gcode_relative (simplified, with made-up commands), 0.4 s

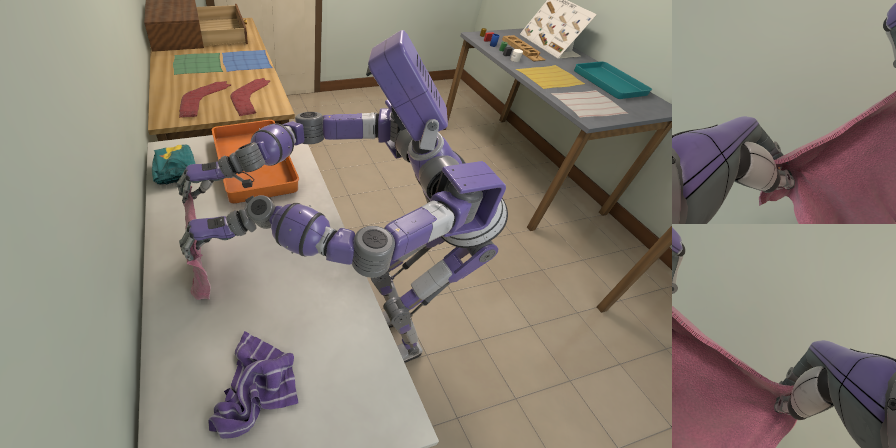R 791 -104 231, 56 0 -83, 83 0 56, 0, tips 14 43 124, 22 53 126, 2 51 125, -13 47 121. L 792 101 231, 56 0 -83, -83 0 -56, 0, tips 15 -43 125, 21 -55 126, 3 -50 126, -13 -47 121. Base. Camera 666 850 1034, -24 -66 -71, -96 29 5

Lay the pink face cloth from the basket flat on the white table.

T1 G91 G1 X-20.2 Y0.1 Z-8.2
T2 G91 G1 X-20.3 Y0.0 Z-8.6
